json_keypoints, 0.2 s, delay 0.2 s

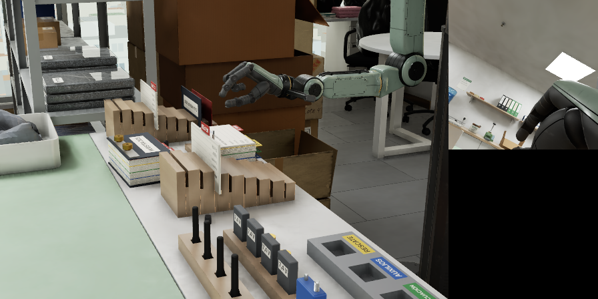R 538 330 197, 70 55 -46, 45 17 88, 3, tips 20 41 148, 22 72 150, 8 53 87, -13 49 79. Base. Camera 286 1945 583, 15 -94 -31, -99 -16 -1
{"arm": {"points": [454.2, 263.9, 251.5, 533.0, 328.1, 186.7, 543.1, 331.8, 206.6], "thumb": [19.8, 40.7, 148.2], "index": [21.7, 71.5, 150.1], "middle": [8.3, 53.1, 86.8], "ring": [-13.3, 48.8, 78.8]}, "base": [0.0, 0.0, 0.000]}

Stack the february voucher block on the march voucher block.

{"arm": {"points": [481.9, 343.4, 301.0, 541.7, 395.8, 210.4, 555.8, 403.5, 227.2], "thumb": [19.8, 40.2, 148.2], "index": [21.6, 71.1, 150.1], "middle": [7.7, 52.1, 89.9], "ring": [-13.3, 49.0, 79.4]}, "base": [0.1, 0.0, 0.000]}
